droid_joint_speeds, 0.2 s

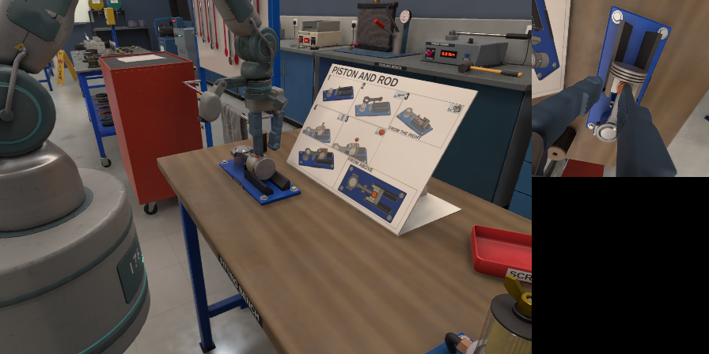R joints -31 31 114 0 35 -77, 448 252 90, 0 0 -100, -95 -32 0, 26. Torso joints 209. Camera 336 -566 417, 13 89 -44, 99 -16 -3

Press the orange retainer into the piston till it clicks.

[0.02, -0.13, 0.00, 0.07, 0.12, -0.07, 0.33, 0.000]
